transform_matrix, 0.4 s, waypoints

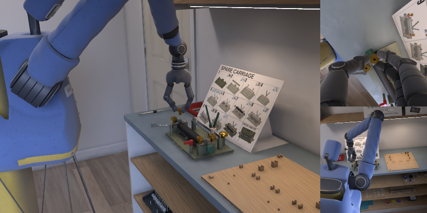R 618 19 116, 0 2 -100, 95 -32 -1, 15, tips 0 -20 176, 15 17 178, -15 17 178. Base. Camera 323 -1454 597, 13 94 -30, 99 -15 -5
matrix: 0.316 0.949 -0.001 0.618 0.949 -0.316 0.016 0.019 0.015 -0.006 -1.000 0.116; gripper: 0.015; thumb: 0.000 -0.020 0.176; index: 0.015 0.017 0.178; middle: -0.015 0.017 0.178
base: 0.000 0.000 0.000

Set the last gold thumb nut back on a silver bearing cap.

matrix: 0.109 0.994 -0.001 0.629 0.994 -0.109 0.007 -0.016 0.006 -0.001 -1.000 0.109; gripper: 0.000; thumb: 0.000 -0.017 0.175; index: 0.015 0.015 0.177; middle: -0.015 0.014 0.178
